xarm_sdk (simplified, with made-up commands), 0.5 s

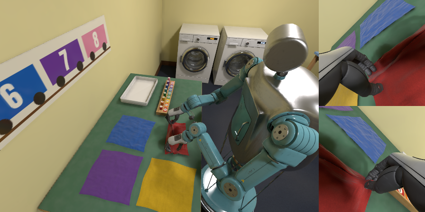R 495 -89 34, 6 0 -100, 100 0 6, 0, tips 15 43 124, 21 56 126, 4 60 124. L 456 104 21, 0 0 -100, -98 -18 0, 33, tips 15 -23 124, 21 -70 125, 4 -71 125. Base. Camera 435 641 818, 15 -74 -66, -98 -20 1
right.set_servo_cartesian([495.1, -88.8, 33.8, 176.4, 0.1, 90.1])
right.set_gripper_position(0)
right.move_thumb(15.1, 43.1, 124.2)
right.move_index(21.3, 56.1, 125.6)
right.move_middle(4.0, 60.0, 124.4)
left.set_servo_cartesian([455.8, 104.1, 20.5, -179.9, 0.2, -79.4])
left.set_gripper_position(290)
left.move_thumb(15.2, -23.0, 124.3)
left.move_index(21.4, -70.3, 125.2)
left.move_middle(4.1, -71.1, 125.3)
base.move(0.0, 0.0, 0.0)

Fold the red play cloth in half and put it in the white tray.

right.move_thumb(16.4, 56.4, 119.1)
right.move_index(20.4, 45.7, 121.7)
right.move_middle(4.1, 58.0, 123.5)
left.set_servo_cartesian([457.7, 104.3, 18.3, -179.8, 0.1, -79.5])
left.set_gripper_position(254)
left.move_thumb(15.2, -25.5, 124.3)
left.move_index(21.4, -68.9, 125.2)
left.move_middle(4.1, -70.1, 125.3)
base.move(0.0, -0.2, 0.0)
